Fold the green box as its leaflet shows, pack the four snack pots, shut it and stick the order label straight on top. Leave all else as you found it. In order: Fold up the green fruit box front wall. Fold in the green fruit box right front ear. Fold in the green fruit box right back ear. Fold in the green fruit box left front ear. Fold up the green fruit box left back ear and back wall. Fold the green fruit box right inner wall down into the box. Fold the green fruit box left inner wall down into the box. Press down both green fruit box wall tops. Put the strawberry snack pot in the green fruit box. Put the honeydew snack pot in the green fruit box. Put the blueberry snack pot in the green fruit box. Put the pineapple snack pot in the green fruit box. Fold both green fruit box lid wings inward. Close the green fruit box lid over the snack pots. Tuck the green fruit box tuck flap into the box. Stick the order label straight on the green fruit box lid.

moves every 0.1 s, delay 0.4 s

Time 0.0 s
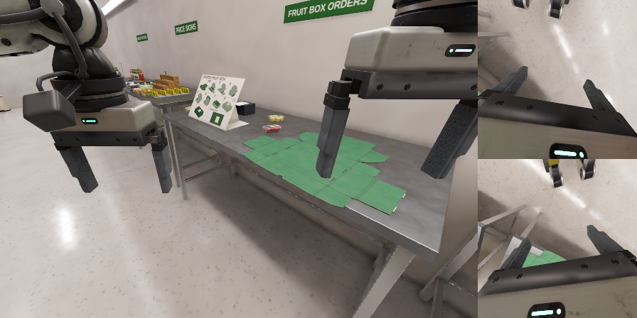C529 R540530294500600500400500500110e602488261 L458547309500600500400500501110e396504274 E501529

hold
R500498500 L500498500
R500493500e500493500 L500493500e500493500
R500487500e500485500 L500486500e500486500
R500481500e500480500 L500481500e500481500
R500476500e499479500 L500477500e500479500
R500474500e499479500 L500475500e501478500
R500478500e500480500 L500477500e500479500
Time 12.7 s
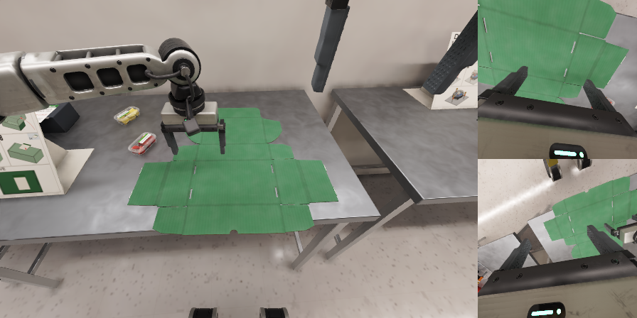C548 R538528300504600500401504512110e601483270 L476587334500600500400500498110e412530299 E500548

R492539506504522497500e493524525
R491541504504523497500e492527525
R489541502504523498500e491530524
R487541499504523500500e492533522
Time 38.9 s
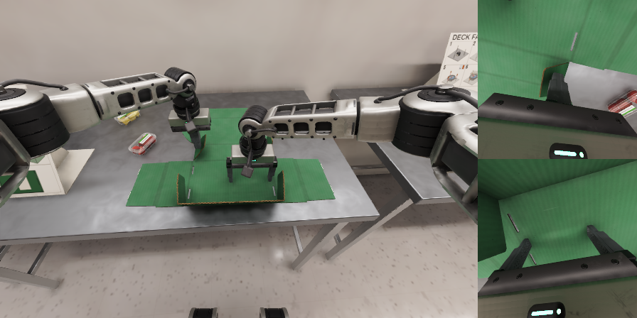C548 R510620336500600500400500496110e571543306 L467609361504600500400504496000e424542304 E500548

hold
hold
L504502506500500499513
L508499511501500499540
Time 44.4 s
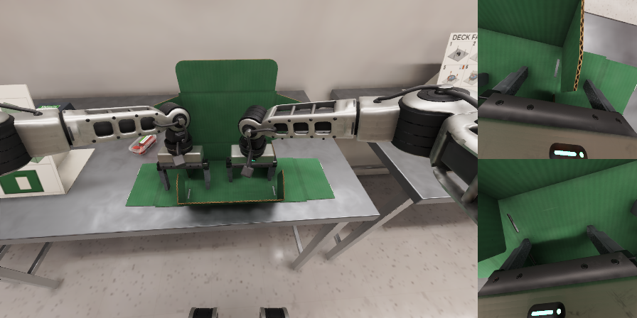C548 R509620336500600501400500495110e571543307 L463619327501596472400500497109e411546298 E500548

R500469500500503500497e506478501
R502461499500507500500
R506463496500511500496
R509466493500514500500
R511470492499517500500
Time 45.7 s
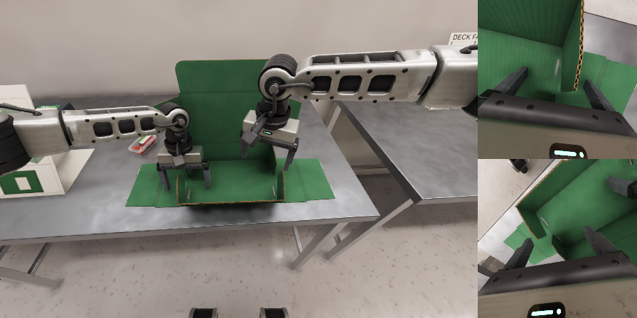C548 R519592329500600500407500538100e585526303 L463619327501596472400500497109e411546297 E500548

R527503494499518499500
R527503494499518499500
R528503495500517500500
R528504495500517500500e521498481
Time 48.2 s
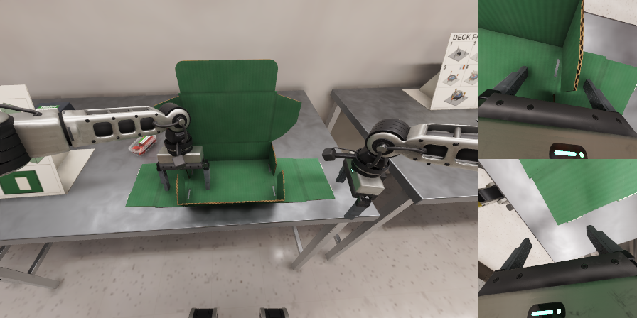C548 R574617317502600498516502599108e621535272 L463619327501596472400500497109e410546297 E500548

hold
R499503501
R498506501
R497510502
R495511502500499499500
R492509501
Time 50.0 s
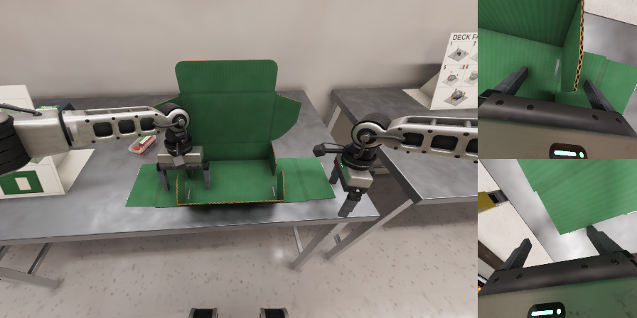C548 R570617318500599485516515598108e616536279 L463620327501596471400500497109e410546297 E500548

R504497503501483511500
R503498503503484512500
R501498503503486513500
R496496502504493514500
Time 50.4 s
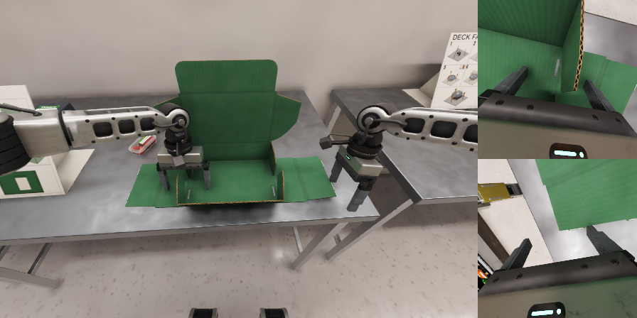C548 R572614319492595471500529596107e615536280 L463620327501596472400500497109e410546297 E500548

R491496500504500515500
R486496498504505515503
R481496495504508515500
R475496492505508514500
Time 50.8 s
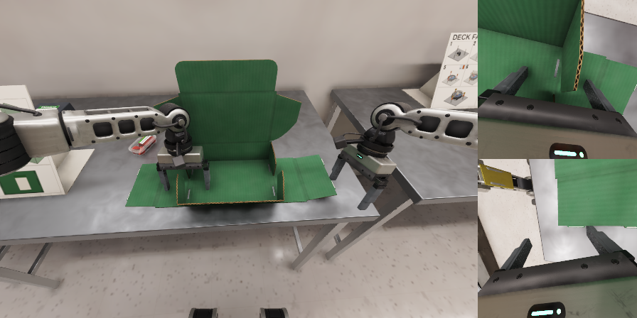C548 R575613319484594471478525594107e618537277 L463620327501596472400500497109e410546297 E500548

R474498489506508512500
R475502488507508509500
R476507488506507506500
R481508490503504503500
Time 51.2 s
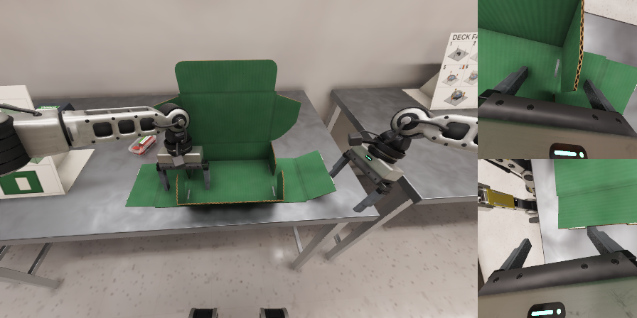C548 R571611318463591480482514597110e622537269 L463620327501596472400500497109e410546297 E500548

R486507493501501502500
R492506495500499501500
hold
hold
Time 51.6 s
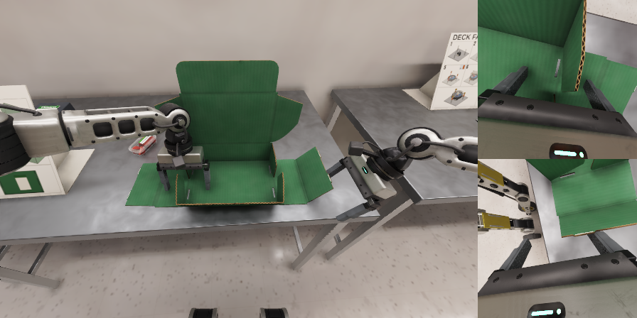C548 R561611314450586496495501600110e626538260 L463619327501596472400500498110e410546297 E500548

R494502493497498499500
R492497491497499498500
R488488491499500496500
R484480492501500495500
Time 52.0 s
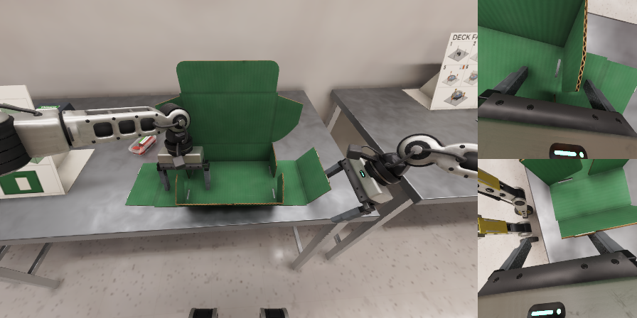C548 R559611314448585502498497600110e627538259 L463620327501596472400500498109e410546297 E500548

R479478495503501494500
R478479499505502492500e496491513
R476482501507502490500
R475485502509503488500
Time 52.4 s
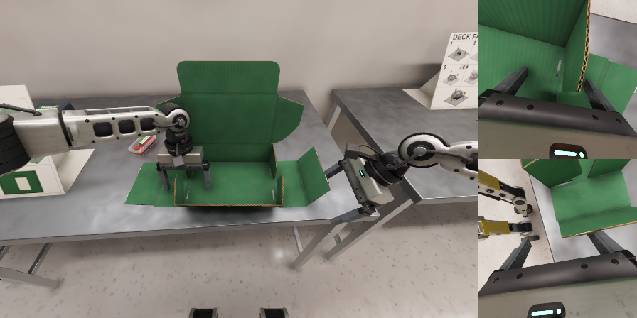C548 R556607311452588503500497600110e627537258 L463619327501596472400500498109e410546297 E500548

R475490503510503488500
R476494504511503488500
R478498504512502487500
R479500504512502486500
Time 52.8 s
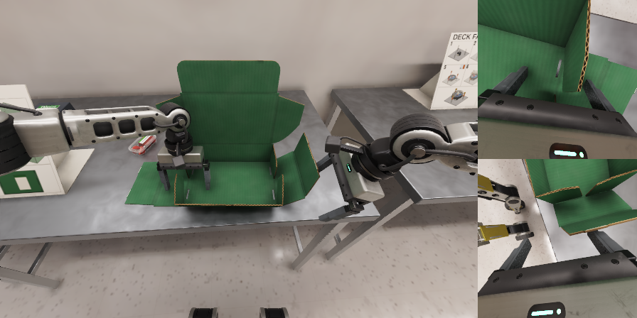C548 R547598310465593513503487599110e626534263 L463619327501596472400500498109e410546297 E500548

R481503505512502487500
R483505505512501487500
R484506505512500487500
R483506507512500488467
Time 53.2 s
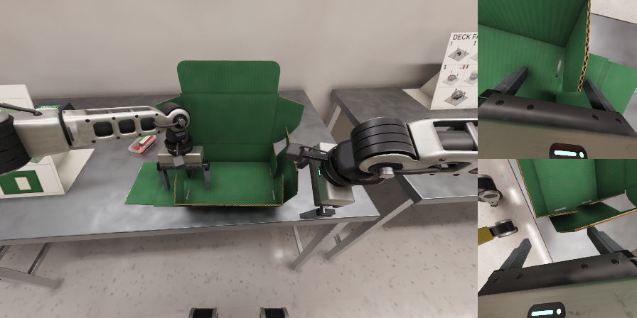C548 R537596310485594531503469595110e617533278 L463619327501596472400500498109e410546297 E500548

R480506511510500491500
R477505514507499494460
R475506515500499497469
R474509513493500500477
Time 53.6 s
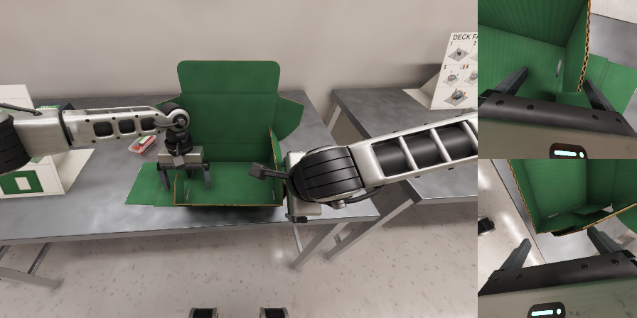C548 R530597312501588547497453588110e600535295 L463619327501596472400500498109e410546297 E500548

R477513510487501502500
R480517507484501503500
R487520504482501503500
R494522503481502502500 L499515495
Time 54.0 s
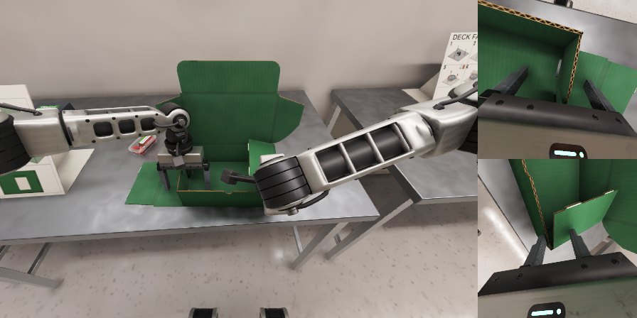C548 R521599317510583555492445583047e584538303 L463619327501596472400500498109e410546297 E500548

R502523502482502502500
R507522500482502501500
R511521499484501500500
R513520500486501499500
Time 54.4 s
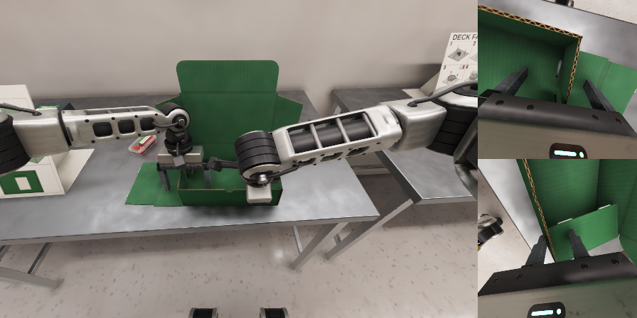C548 R513605318510594532495468595042e579540305 L463619327501596472400500497109e410546297 E500548

R511516500490501498500
R508510501494501499500
hold
hold
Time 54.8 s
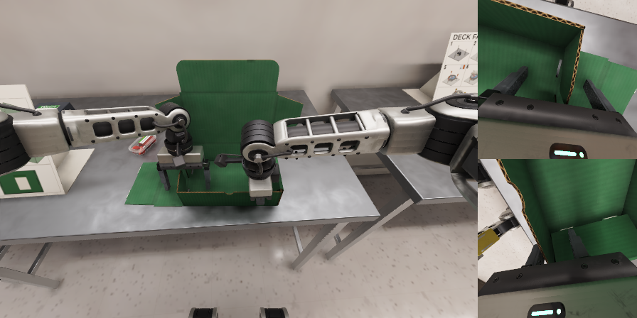C548 R516613318510599508497492600042e580544304 L463619327501596472400500497109e410546297 E500548

hold
R503502502
R505502502500501500496 L498515495
R508501502 L496515495
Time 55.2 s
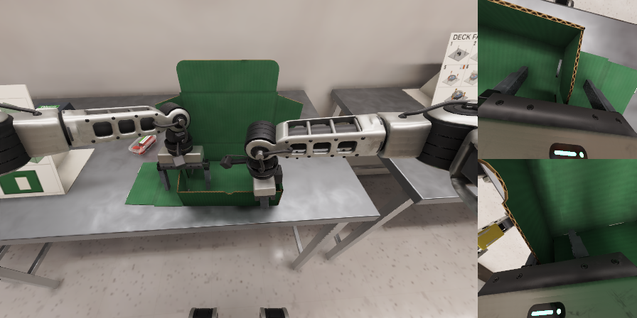C548 R518617317512599500498500600042e581547303 L463619327501596472400500497109e410546297 E500548

R511500502 L495516495
R514501502 L493516495
R517502502 L492516495
R519502503 L491516495
R519502503 L490516495
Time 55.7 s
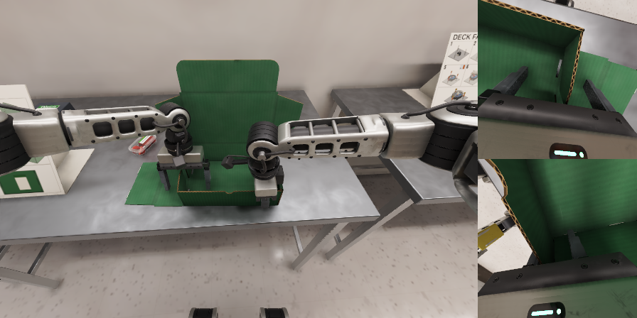C548 R519617317511599501498499600039e582546302 L463619327501596472400501497109e410546297 E500548

R517501502e507494498 L490516496
R516500502 L490516496
R514500502499503496500 L489516496
R511500502499503497497
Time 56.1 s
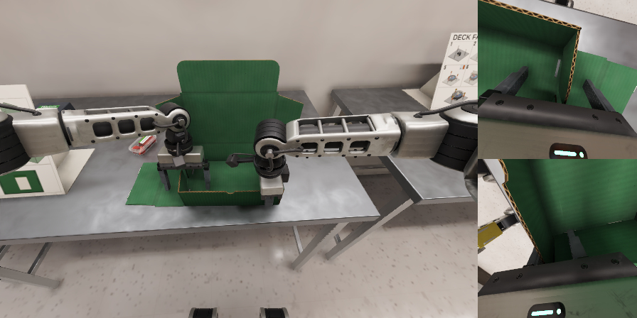C548 R522615317509600501497499600038e585546301 L463619327501596473400500497109e410546297 E500548

R510502503499502497497
R510505503500502497500
R510509503
R511512504
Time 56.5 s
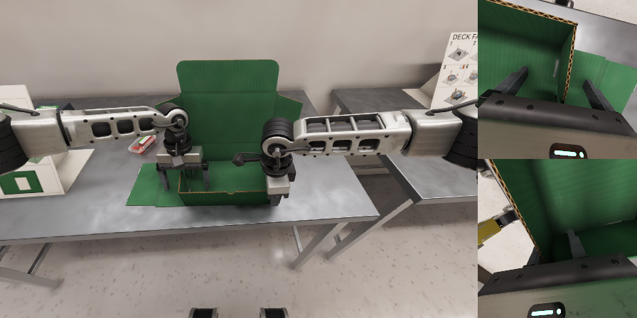C548 R525615317510600501497500600038e587544301 L462619327501596472400501497108e410546297 E500548

R511515503
R511515503
R511514503
R511514503
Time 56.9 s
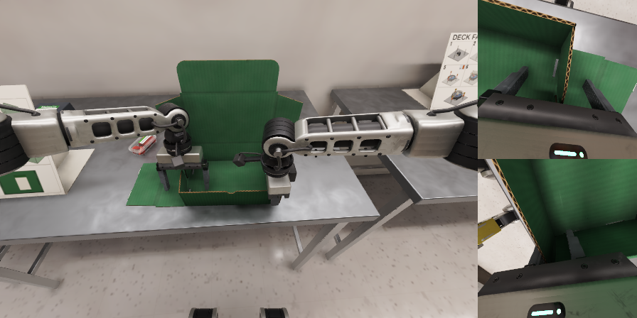C548 R525615317509600501497499600035e588544300 L462619327501596472400501497108e410546297 E500548

R511512502
R511510501
R511510501
hold
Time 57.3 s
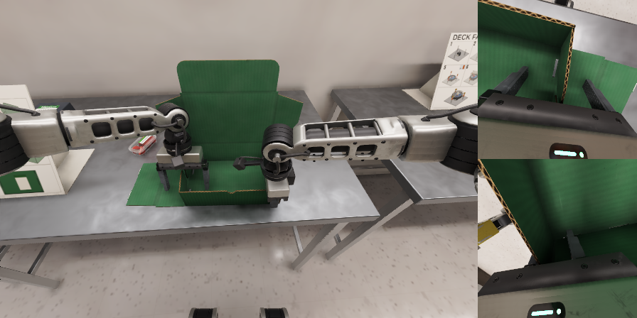C548 R525619318509600501497499600035e588546300 L463619327501596472400501497108e410546297 E500548

hold
R510510501 L491515497
R508510501 L492513498
R505510501 L495509500
R503510501 L497503502498500501488
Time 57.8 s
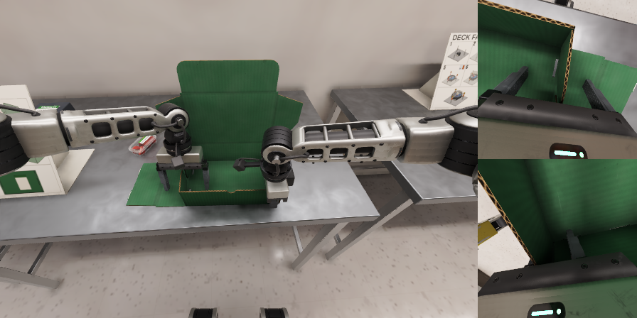C548 R525620318509600502497498600035e588547300 L462619327501596472400501497108e410546297 E500548

R501510500 L499491505502500500500
R500511499 L501477507506501500475
L501464508510502500500
L496460510512501500468
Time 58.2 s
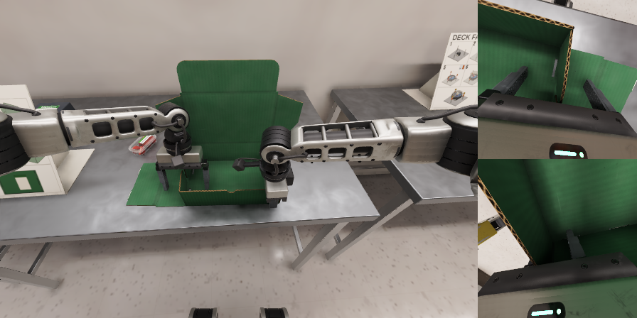C548 R525620319510599502498498600036e587547300 L462619327501596472400500497110e410546297 E500548

L489463512512501500500
L482470511511501500478
L474482508508500500500e478485484
L467495504505500500488e477491481
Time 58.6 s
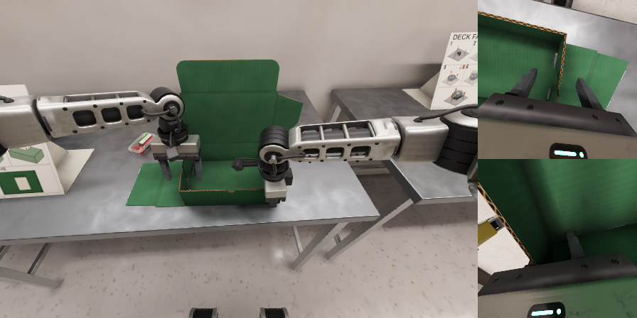C548 R525620319511599502499498600035e586547301 L462607329500599484400500499062e407540296 E500548

L462505500e476499478
L458512497500500500487
L459517496500498501500
L461521496500497501500
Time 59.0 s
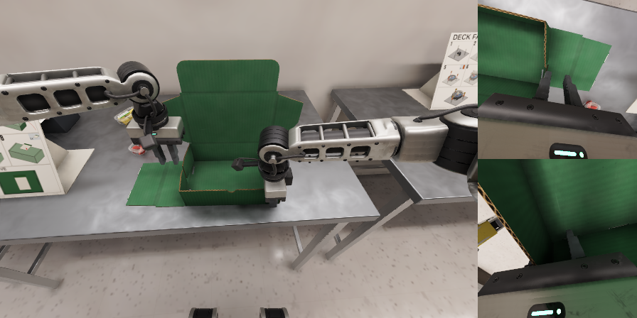C548 R525620319512599502499498600035e586547301 L453596333500600499400500499013e398532290 E500548

L463525497500496501500
L464527497500495501500
L466527497500495501500
L469525497500495501500
